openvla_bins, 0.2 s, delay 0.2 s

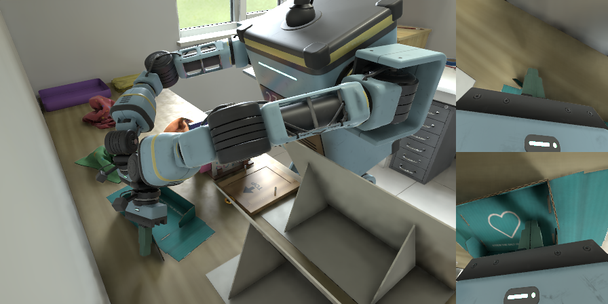R -265 157 927, 16 89 43, -71 -20 68, 0. L -207 245 741, -3 100 6, -77 -6 63, 0. Base. Camera 1434, -4 -84 -54

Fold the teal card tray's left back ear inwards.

128 128 128 128 128 128 12 146 116 149 139 131 130 0 128 128 128
